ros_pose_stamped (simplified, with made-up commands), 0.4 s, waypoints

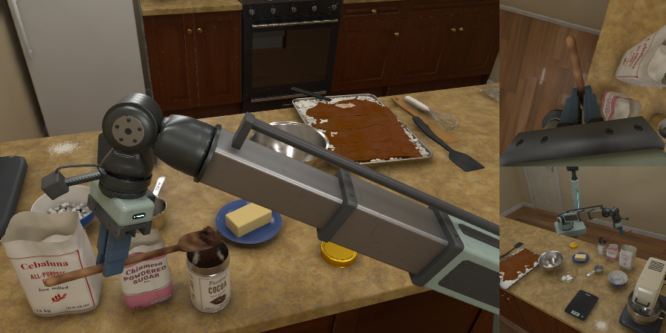R 735 402 222, 11 32 -94, 95 -32 0, 11. Camera 356 668 682, 40 -72 -57, -87 -49 1
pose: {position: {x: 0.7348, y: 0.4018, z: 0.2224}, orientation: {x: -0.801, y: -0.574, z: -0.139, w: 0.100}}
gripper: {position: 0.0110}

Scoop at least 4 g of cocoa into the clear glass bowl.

pose: {position: {x: 0.7392, y: 0.3960, z: 0.2218}, orientation: {x: -0.801, y: -0.574, z: -0.138, w: 0.100}}
gripper: {position: 0.0000}
